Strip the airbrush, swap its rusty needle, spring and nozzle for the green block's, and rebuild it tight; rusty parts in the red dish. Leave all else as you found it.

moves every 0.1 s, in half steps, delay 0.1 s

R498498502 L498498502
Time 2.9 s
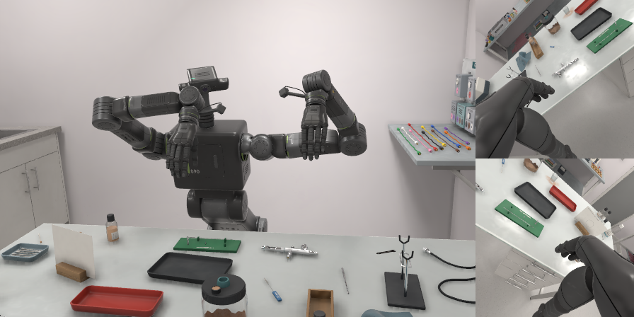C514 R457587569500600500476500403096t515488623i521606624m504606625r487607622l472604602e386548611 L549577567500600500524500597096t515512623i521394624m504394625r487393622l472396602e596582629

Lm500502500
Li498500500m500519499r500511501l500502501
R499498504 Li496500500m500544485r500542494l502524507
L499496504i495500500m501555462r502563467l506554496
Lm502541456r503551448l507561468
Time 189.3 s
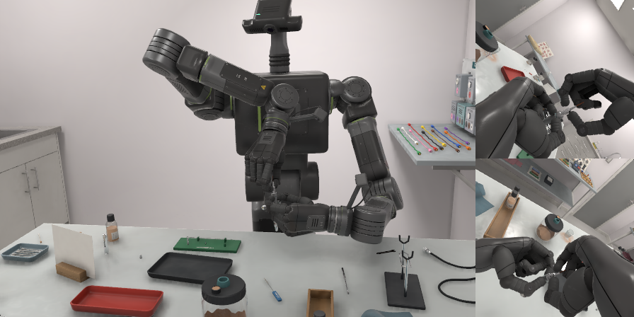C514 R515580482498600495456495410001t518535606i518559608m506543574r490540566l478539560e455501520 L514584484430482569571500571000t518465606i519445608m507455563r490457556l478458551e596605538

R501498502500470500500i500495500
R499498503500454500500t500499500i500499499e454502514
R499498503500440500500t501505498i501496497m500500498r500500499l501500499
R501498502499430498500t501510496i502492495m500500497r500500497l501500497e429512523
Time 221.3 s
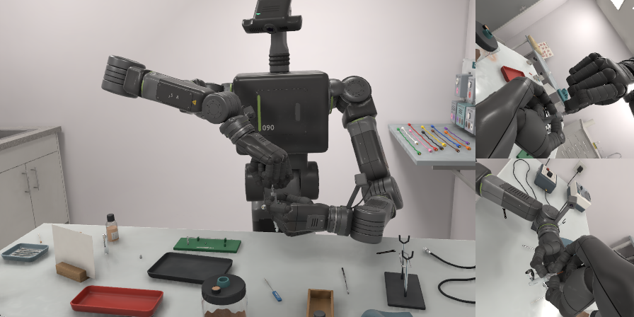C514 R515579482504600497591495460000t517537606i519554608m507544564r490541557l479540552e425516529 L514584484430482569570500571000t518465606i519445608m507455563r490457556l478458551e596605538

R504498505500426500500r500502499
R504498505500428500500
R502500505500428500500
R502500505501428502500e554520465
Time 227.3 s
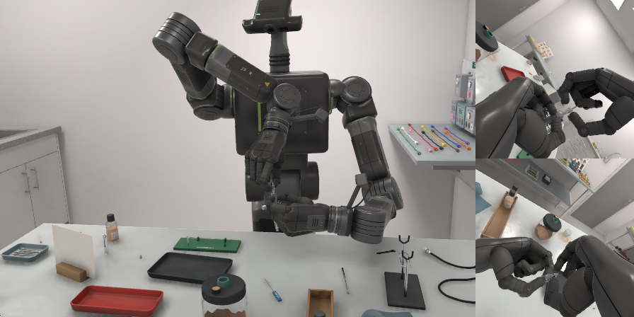C514 R514580482496600495455494411003t517534606i518561608m506543574r490540566l478539559e461493524 L514584484430482569571500571000t518465606i519445608m507455563r490457556l478458551e596605538

R500496504500490500500t500497500i500495500
R499496503500480500500i501495500
R501496502500466500500i501495500
R501500502500450500500t500502499i500498498
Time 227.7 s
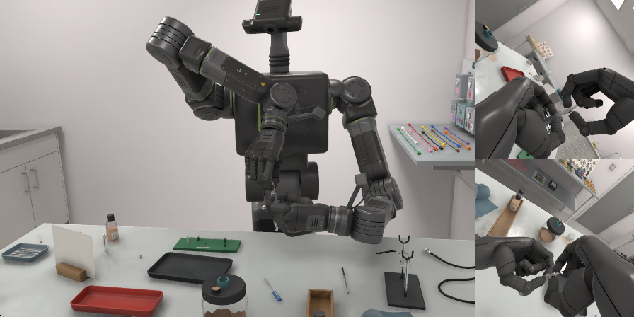C514 R514579482497600494463493407001t518533607i519555609m506544574r490540566l478539559e457495524 L514584484430482569571500571000t518465606i519445608m507455563r490457556l478458551e596605538

R501500502500436500500t501506497i501496496m500500497r500501498l501500498
R498498501500430500500t501508496i501494495r500500497
R501498502500428500500m500500497r500500497l501501497e426518522
R501498502500428500500t500506498i501493497m500500497r500500497
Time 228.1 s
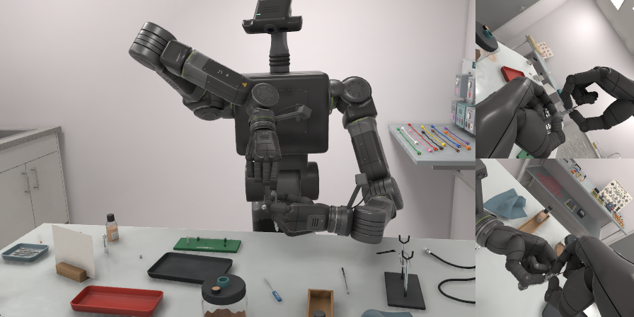C514 R515579482500600494504494400000t518536605i519554607m506544572r490540564l479539558e444498527 L514584484430482569571500571000t518465606i519445608m507455563r490457556l478458551e596605538

R503498503502428499500m500500497r500500497l501500498e444514523
R502498504502428499500m500500497r500500497l500500498
R502498504500432500500i502492496m500500497r500500497l500500498
R501500502500436500500i502492495m500500497l500500498
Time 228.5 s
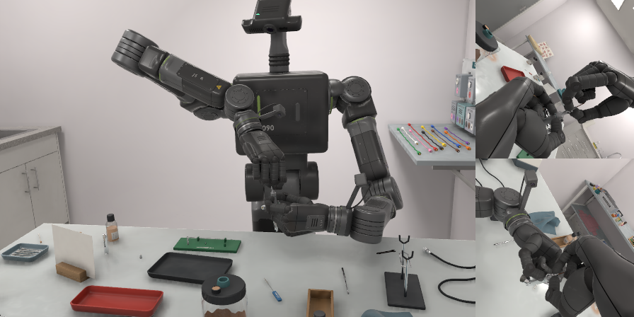C514 R515579482503600495553494415000t517536605i519554608m506544568r490540561l479540555e433501531 L514584484430482569571500571000t518465606i519445608m507455563r490457556l478458551e596605538

R503500501500442500500m500500497r500501497l500501498e472544495
R504500500500444500500e462584484
R503500503500438500500t502506498m500501498l500501498e463614477
R502500504500432500500
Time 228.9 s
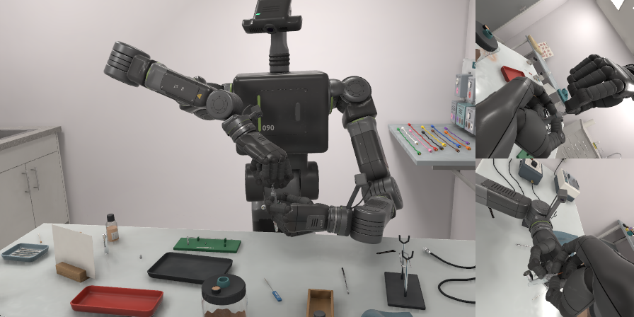C514 R516579482504600496584494445000t517536605i521554608m506544565r490541558l479541553e427510531 L514584484430482569570500571000t518465606i519445608m507455563r490457556l478458551e596605538

R500500504502428499500r499501499l500501499
R502500505501426502500
R504500505501426502500
R504500505500428500500m500500499r500502499
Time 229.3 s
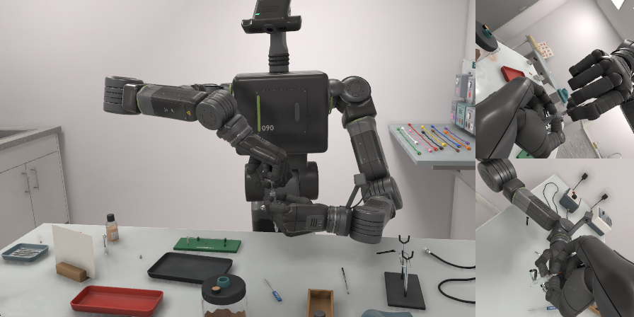C514 R515579482506600500599494492000t517537606i521554608m506545563r490542556l478542551e426527526 L513584484430482569571500571000t518465606i519445608m507455563r490457556l478458551e595605538

R502500505500428500500e549522467
R502500504498428501500
R502498504499428503500
R502500505501428502500
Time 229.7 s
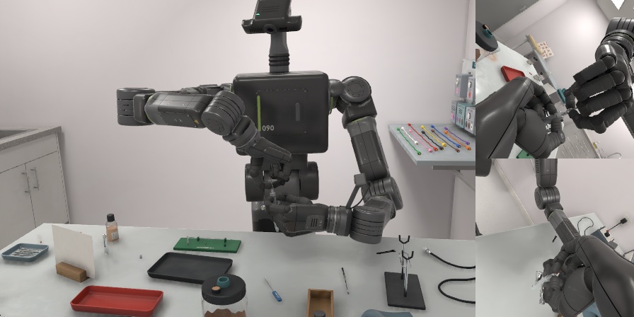C514 R516579482505600502590494542000t517537606i521554608m506545562r490543556l478542551e436533518 L513584484430482569571500571000t518465606i519445608m507455563r490457556l478458551e595605538

R500500504501428502500t503505498e577502470
R500500504500428500500
R500498504498428501500e576488479 Le501498497
R498500505499428503500
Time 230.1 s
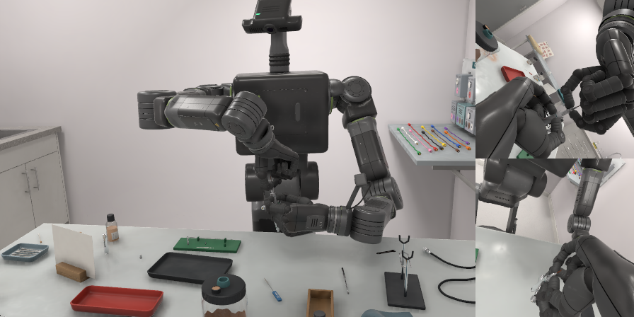C514 R516579483503600505558494581000t518536606i521554608m506545562r490543556l478542551e450534512 L514584484430482569571500571000t518465606i519445608m507455563r490457556l478458551e596605538

R498498505499428503500
R498498505501432502500e566494490
R497498503501444502500e553478496
R497498503500458500500e539464500 Lt502480487i505520483
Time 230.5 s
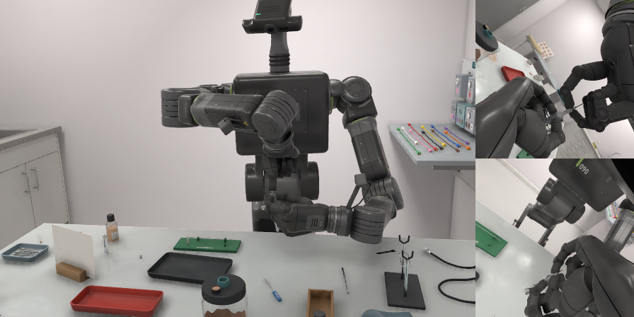C514 R516579483500600506511494599000t518536606i521554608m506545562r490543556l478542551e465533509 L514584484430482569571500571000t518465606i519445608m507455563r490457556l478458551e596605538

R497500503500478500500
hold
hold
R498500501500502500500
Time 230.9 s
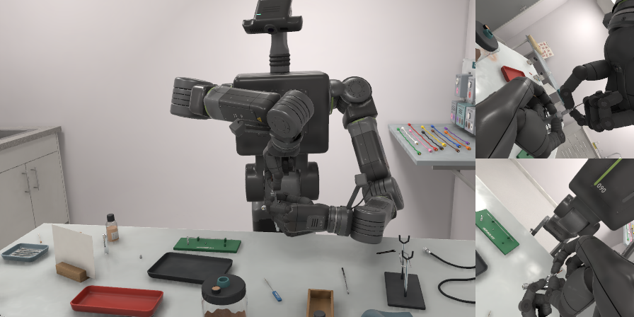C514 R516579483499600506491494599000t518536606i521553608m506545562r490543556l478542551e470528510 L514584484430482569571500571000t518465606i519445608m507455563r490457556l478458551e596605538

R498500501503506501500t501503499i500497498e504498500
R499500503503520501500t500499500i500501500e494496501
R499500503501536502500
R498500501498558501500t500498500i500502500
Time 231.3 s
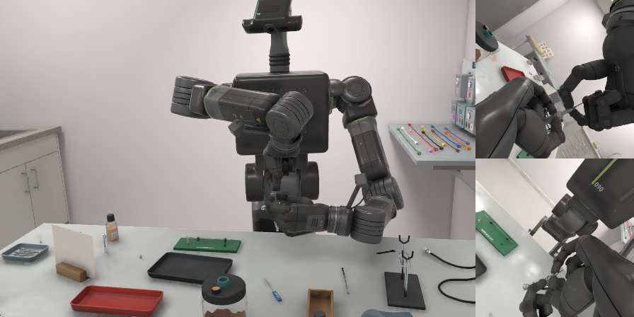C514 R516579483498600507496493600000t518535606i521554608m506545562r490543556l478542551e470527510 L514584483430482569571500571000t518465606i519445608m507455563r490457556l478458551e596605538

R498500501498580501500t500497501i500502500e426498511
R498498501497600499500t500496501i500504500
R498498501497614499500t500496501i499507500m500499505r500498504l501498502
R497496499497622499500t500499500i498506500m500499506r500499503l500499502
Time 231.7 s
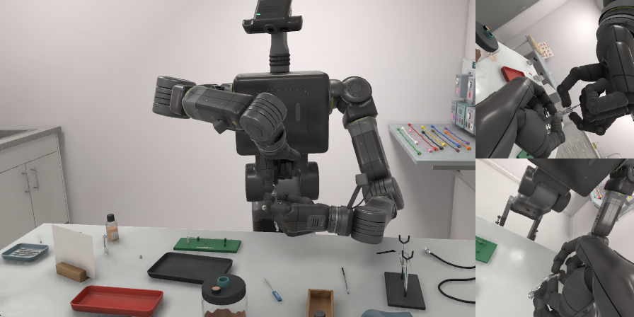C514 R516580483500600506546494588004t518532607i521557608m506545562r490543556l478542551e456527512 L514584483430482569570500571000t518465606i519445608m507455563r490457556l478458551e596605538

R500494500497622499500m500501507r500498507l501498505
R500494500497622499500i498501500m500500506r500499504l500499504e401468557
R501496502499618498500m500500505e426440559
R501494502498602496500m500499504r500500502l500500502
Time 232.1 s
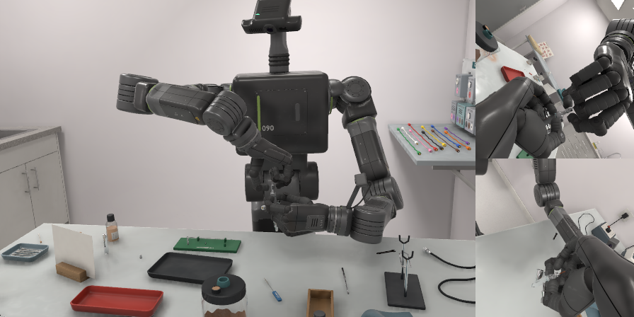C514 R516580482503600503597497523008t518531607i519562608m506544570r490541562l479540556e433523521 L514584484430482569571500571000t518465606i519445608m507455563r490457556l478458551e596605538

R501494502497584499500r500500502
R503496501497576499500r500500502l500500502
R503496503497562499500r500500502e546392530
R503496503500544500500
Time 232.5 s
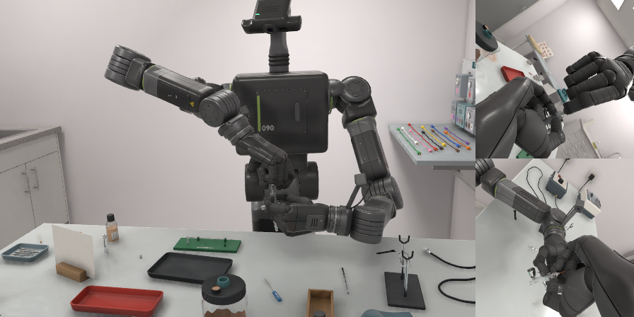C514 R515580482504600499591496459007t518531607i518562608m506543574r490541564l478539558e430506530 L514584484430482569571500571000t518465606i519445608m507455563r490457556l478458551e596605538

R502496504500534500500r500499501l501500501
R499498503500532500500
R499498503500530500500e576430523
R499498503501530502500e552458514
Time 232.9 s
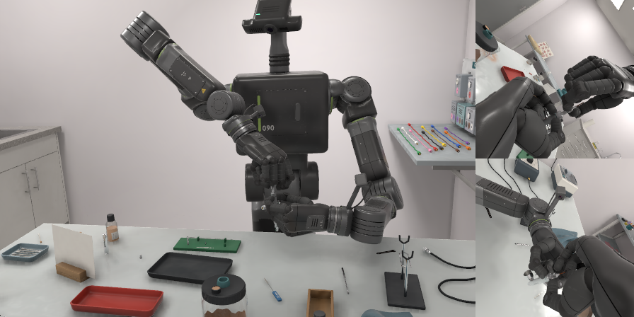C514 R515579482504600498576496435007t518531607i518562608m506543574r490540566l479539559e443488535 L514584484430482569571500571000t518465606i519445608m507455563r490457556l478458551e596605538

R500498504501530502500e519486504
R501498502500530500500
R499500503498542501500
R498498501498566501500
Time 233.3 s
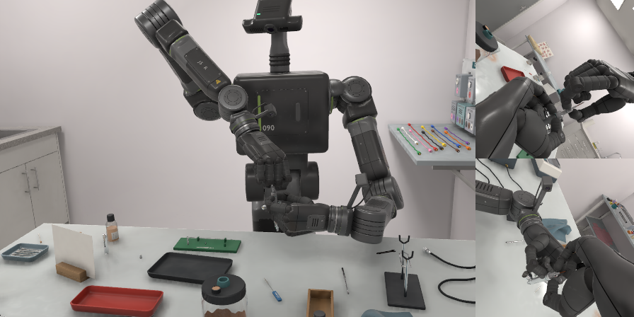C514 R515580482502600497561497421007t518531607i518562608m506543574r490540566l479539559e449483537 L514584484430482569571500571000t518465606i519445608m507455563r490457556l478458551e596605538

R501496502497584499500
R502496504498598501500
R502498504498608501500e571514464
R502498504499598503500e553538452
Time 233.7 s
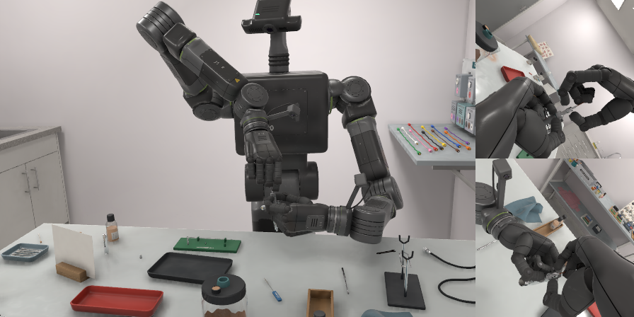C514 R514579482500600496511496401007t518531607i518562608m506543574r490540566l479539559e453485533 L514584484430482569571500571000t518465606i519445608m507455563r490457556l478458551e596605538

R501500506499578503500e533548452
R498500505501546502500e519534470
R498500505500520500500
hold
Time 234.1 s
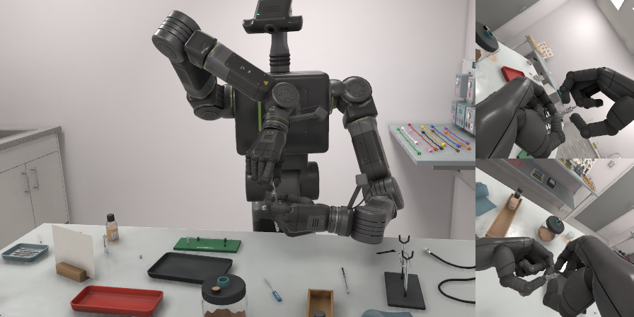C514 R515579482496600496457494410007t518531607i518562608m506543574r490540566l479539559e461492525 L514584483430482569571500571000t518465606i519445608m507455563r490457556l478458551e596605538

hold
hold
R498496501498498501500t500504500i501496500e492506497
R498496501497496499500t500505500i501495500e484512494
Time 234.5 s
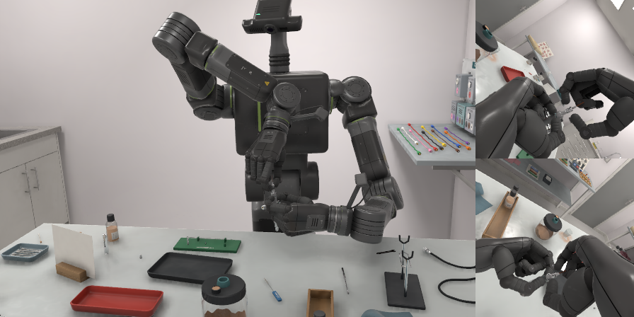C514 R515579483497600495455494411007t518531607i518562608m506543574r490540566l479539559e462492525 L514584484430482569571500571000t518465606i519445608m507455563r490457556l478458551e596605538

R498496501497494499500i501495500e480516494
R499498503500490500500i500495500e480516494
R499498503500478500500t500502500i500495500
R501496502500464500500t500497500i500495500
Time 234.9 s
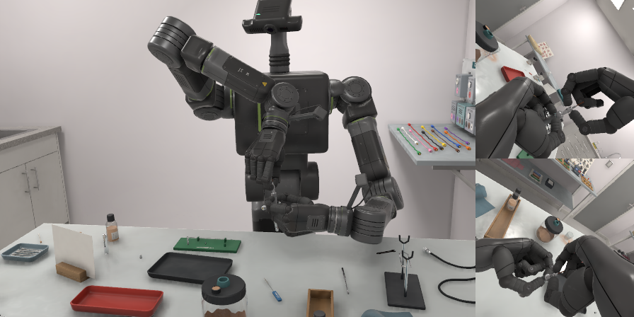C514 R514579482497600494459493409000t518535607i519557608m506543574r490540566l479539559e458495524 L514584483430482569571500571000t518465606i519445608m507455563r490457556l478458551e596605538

R500498500500448500500t500499499i500498499
R500498500500432500500t500503497i501496497m500500498r500501498l500500499e432510519
R499498503500424500500t501507496i502494495m500500497r500500497l500500497
R499498503500424500500m500500497
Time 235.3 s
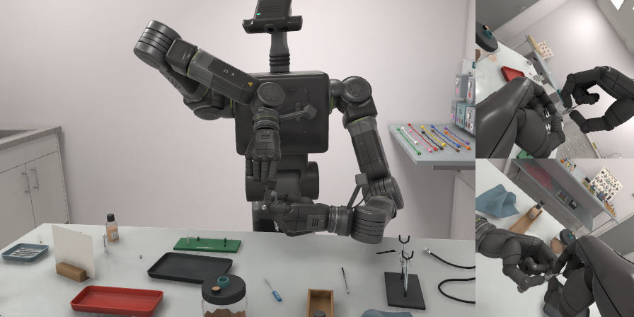C514 R515579482499600494493494400000t518535606i519554608m506543574r490540565l479539559e447497526 L514584484430482569571500571000t518465606i519445608m507455563r490457556l478458551e596605538

R501498502500422500500t501507497i501492496m500500497r500500497l501500497e432520524
R503498501500424500500m500500497r500500497l501501498
R503498503502430499500m500500497l501501498
R502500504502436499500m500500497r500500497l500500498
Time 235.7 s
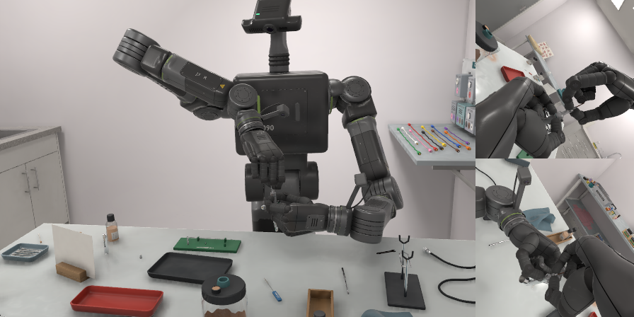C514 R515579482502600494547494412000t518536605i519554608m507544569r490540561l479540556e434500531 L514584484430482569571500571000t518465606i519445608m507455563r490457556l478458551e596605538

R501498502500440500500m500500497l500500498
R503498501500442500500e469552494
R503500501500444500500m500500497r500501498l500501498e462586484
R501500502500438500500e468610477
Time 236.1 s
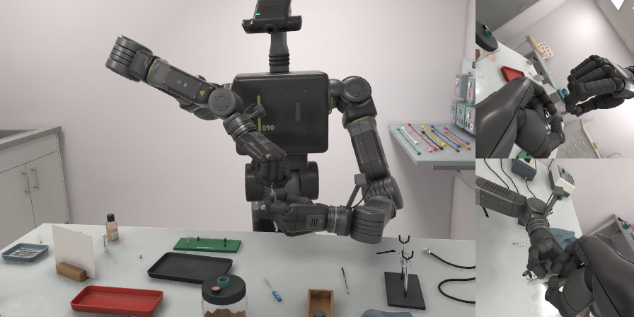C514 R515579482504600496580494440000t518536605i519554608m507544566r490540559l479540553e428506532 L514584484430482569570500571000t518465606i519445608m507455563r490457556l478458551e596605538

R501500502500428500500
R502500504500422500500t501506498m500501499r499501499l500501499
R502498505500420500500
R502498505500422500500
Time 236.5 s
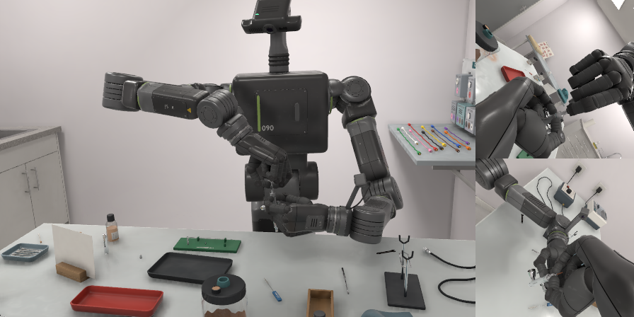C514 R515579482506600499599494485000t518536605i519554608m507544564r490541557l478541552e425525526 L513584484430482569571500571000t518465606i519445608m507455563r490457556l478458551e596605538

R504500505500420500500m500501499r500501499
R502500505498422501500e560520462
R502500505498422501500
R502500504499422503500
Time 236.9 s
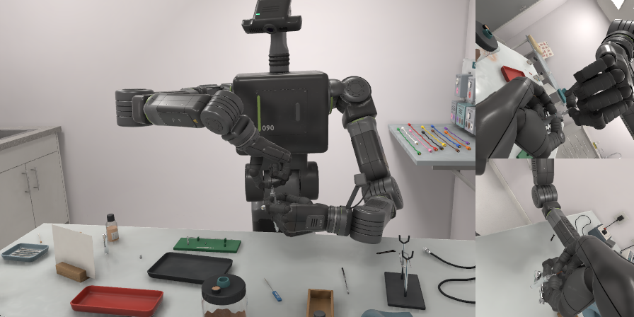C514 R516579482506600502592494539000t518537606i519554609m507545563r490542556l478542551e435533519 L514584484430482569571500571000t518465606i519445608m507455563r490457556l478458551e596605538

R500500504501422502500e582502468
R500500504501424502500
R498498505501422502500e581488479
R498500505499422503500
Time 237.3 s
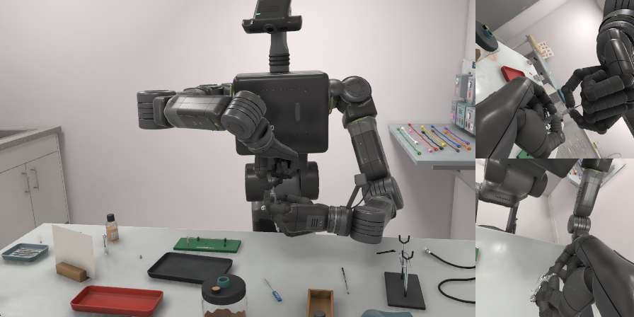C514 R516579483504600505557494582000t518537606i519554609m507545562r490542556l478542551e450534512 L514584484430482569571500571000t518465606i519445608m507455563r490457556l478458551e596605538

R498498505498422501500
R498498505500432500500e562488492
R498500505501446502500e551472497
R497498503501468502500e533470501
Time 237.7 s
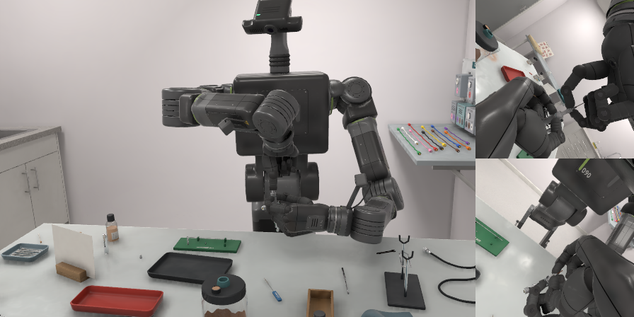C514 R516579483501600506507494600000t517536606i519554608m507545562r490542556l478542551e465532510 L514584484430482569571500571000t518465606i519445608m507455563r490457556l478458551e596605538

hold
R496498502500498500500
R496500502
hold
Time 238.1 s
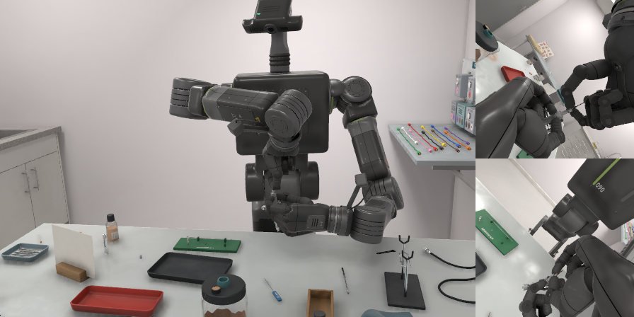C514 R516579483499600506493494600000t517536606i519554608m507545562r490542556l478542551e469528510 L514584484430482569571500571000t518465606i519445608m507455563r490457556l478458551e596605538

R499500503t501504498i501495496
R499500503500504500500t500501499i500499499
R499500503501510502500t500499500i500501500
R498500501503522501500t500498500i500502500e492498501
